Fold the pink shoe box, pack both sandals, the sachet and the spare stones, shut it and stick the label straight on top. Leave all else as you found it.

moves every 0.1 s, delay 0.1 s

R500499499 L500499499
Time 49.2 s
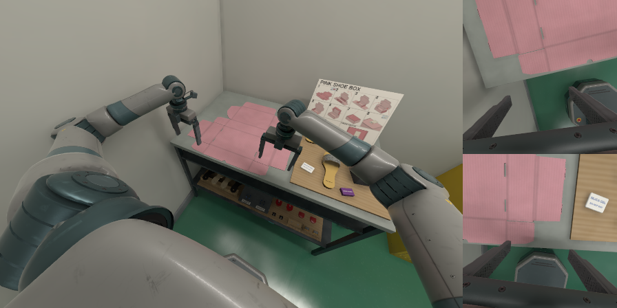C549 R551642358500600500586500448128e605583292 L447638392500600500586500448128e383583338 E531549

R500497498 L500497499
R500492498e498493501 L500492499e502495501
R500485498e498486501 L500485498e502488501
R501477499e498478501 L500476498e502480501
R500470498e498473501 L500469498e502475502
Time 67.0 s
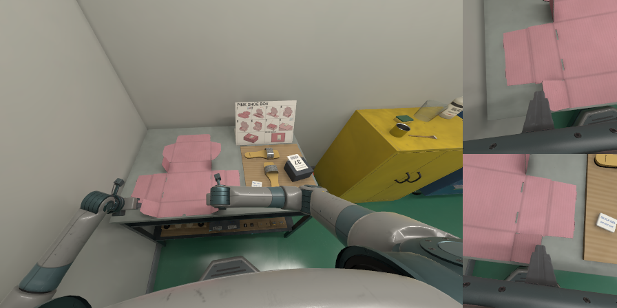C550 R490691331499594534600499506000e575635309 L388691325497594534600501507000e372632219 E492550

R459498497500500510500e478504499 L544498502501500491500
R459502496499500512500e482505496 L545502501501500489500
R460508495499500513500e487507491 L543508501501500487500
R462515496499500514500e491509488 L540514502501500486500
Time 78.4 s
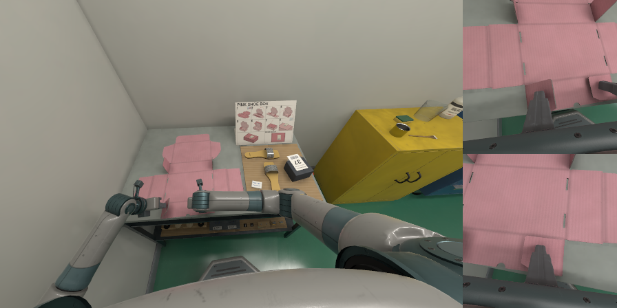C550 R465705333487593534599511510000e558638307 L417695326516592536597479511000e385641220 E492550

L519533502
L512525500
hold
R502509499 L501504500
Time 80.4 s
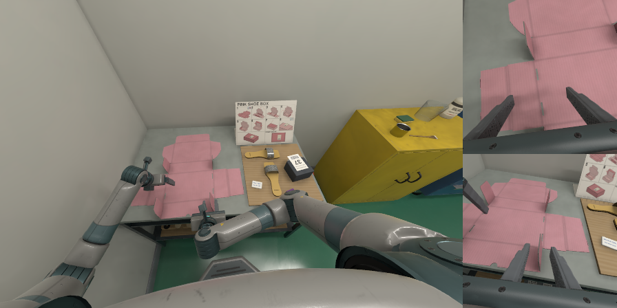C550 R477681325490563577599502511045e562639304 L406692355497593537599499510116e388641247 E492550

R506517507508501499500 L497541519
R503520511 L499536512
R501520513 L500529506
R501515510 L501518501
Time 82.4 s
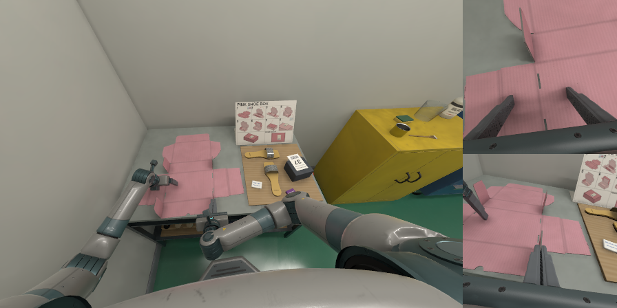C550 R479689331491556582599500511002e564640304 L404706362496592538599500511116e393643253 E492550

hold
hold
hold
R500496508491500498506
R499492517482500497500
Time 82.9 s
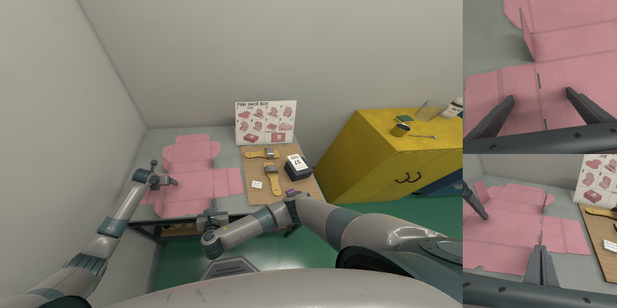C550 R479689331490556582599500512002e565640304 L405706363496592538599500511116e393643253 E492550

R498490524474500497500e505479528
R498490529472500497500e504476531
R497493530472500497500e502475530
R497495531472500497500e499475528
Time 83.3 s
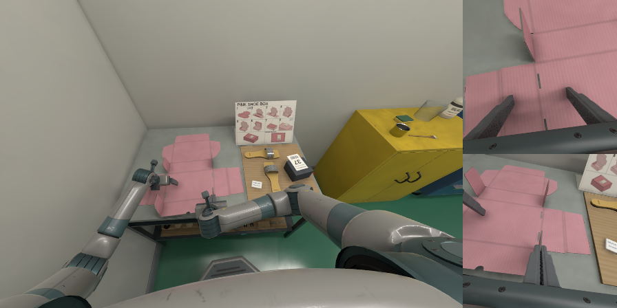C550 R478687336493574566599499512002e566635311 L404706363496592538599500512116e393643254 E492550

R496498531472501498500e496476526
R496502532472501498500
R496506532476502498500
R496510532481501499500
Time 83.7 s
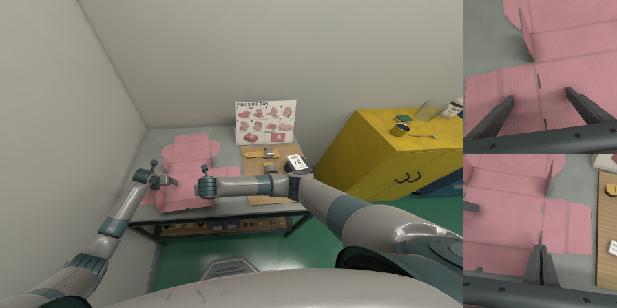C550 R477686347496594535599499513003e564625322 L404706363495592539599500512116e393643254 E492550

R496514532488501499506
R496518532494501500500
R496523531 L501509496500502500500
R497526528 L501507495502502501500
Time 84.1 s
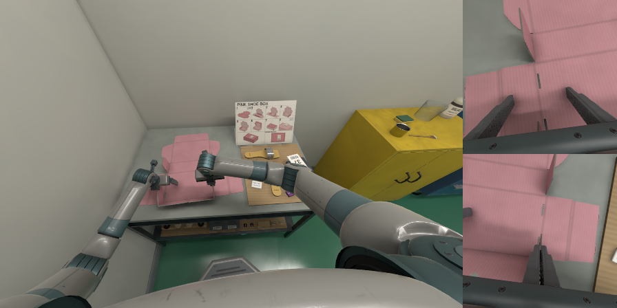C550 R476689355497598520599500513003e561622324 L404706363495592538599500512116e393643253 E492550

R498528523 L502504494510502502500
R499527517 L502499492519501503500
R500522510 L502494490525501503500
R500516505 L503491489528501503500
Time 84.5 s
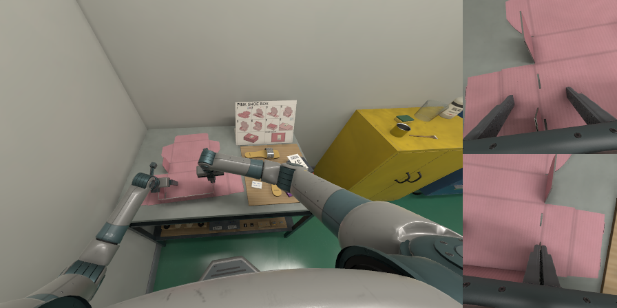C550 R475696363497598519599500513003e557622323 L405706362494588547599500512116e394644246 E492550

R501509500 L502493495528501504500
L501497502526501503500
L501506505519500503500
L501511504
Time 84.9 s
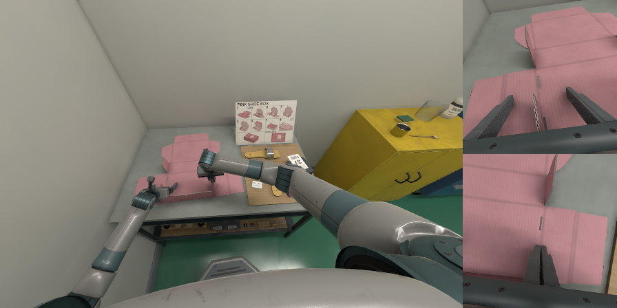C550 R475698365497598520599500512002e557623323 L405705360492570571599500512116e398648229 E492550

L501513501504500501500
hold
hold
hold
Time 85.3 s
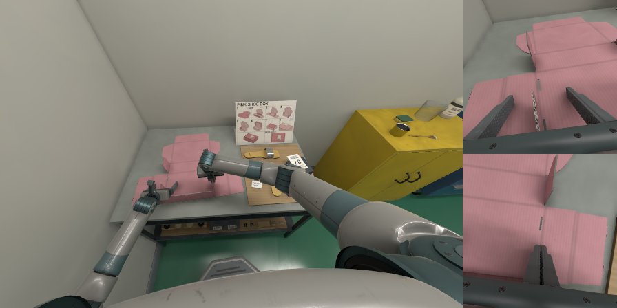C550 R475699365497598521599500512002e556623324 L405705362492566575599498511116e398649229 E492550

hold
hold
R500500500500500500500
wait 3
R500500500500500500527
hold
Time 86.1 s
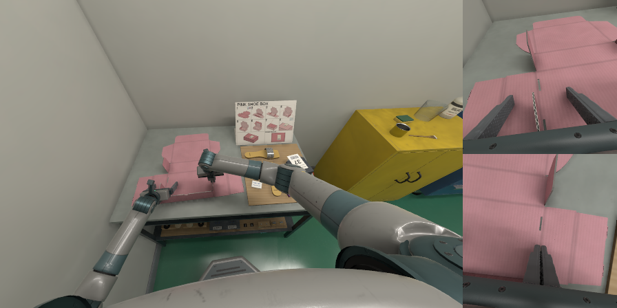C550 R475699365498598521599500512004e556623324 L405705362492566574599498512116e398649229 E492550

hold
hold
R500497504500500500504
R499491513501500500500
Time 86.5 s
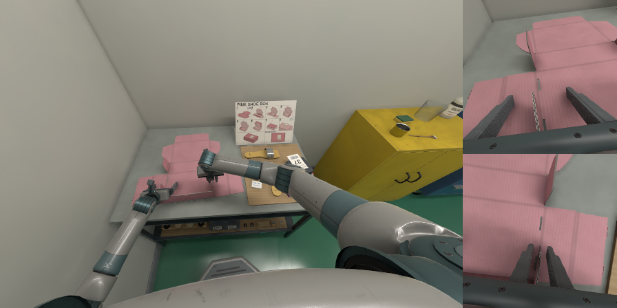C550 R475699365498598521599500512033e556623324 L405705362493566575599498511116e398649229 E492550

R497484527502500500508
R494480543503500501500
R492480556504500501504
R492483562504499501500
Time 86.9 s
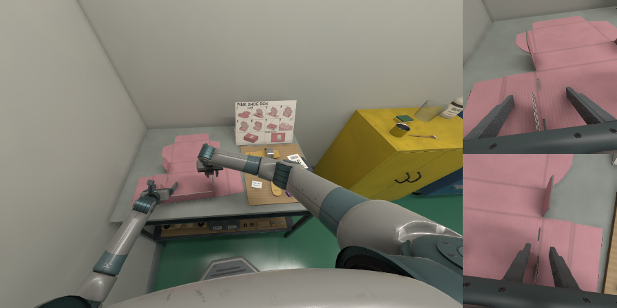C550 R474694374497597523599500512045e554620326 L405705362493566575599498511116e398649229 E492550

R492487563505499500500e471473516
R492492561505499500500
R493496560505499501500
R493500558505499501500
